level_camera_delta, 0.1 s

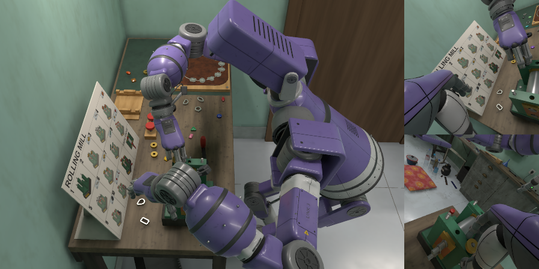R -82 901 727, 0 100 0, 35 0 -94, 34, tips 15 23 124, 24 71 125, 6 74 126, -10 40 66. L -118 823 512, 0 100 0, 75 0 -66, 96, tips 15 12 123, 21 -106 124, 4 -106 125, -13 -107 122. Base. Camera 1095, 0 74 67, 100 1 0

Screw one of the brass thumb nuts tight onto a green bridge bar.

R474500500500500500499t500500500m500497500r499500499 L500500500 B500500500
